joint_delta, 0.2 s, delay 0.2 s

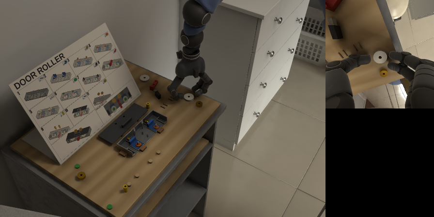R joints 23 131 -74 127 -35 8 -70, 200 -758 32, 0 0 -100, -98 22 0, 42, tips 0 -33 159, 15 32 160, -15 31 160. Torso joints 625. Base. Camera 956 56 1023, -44 -57 -69, -79 61 0

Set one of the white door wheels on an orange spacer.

R500491494499504490502501t500500500i500500500m500499500 B500500500
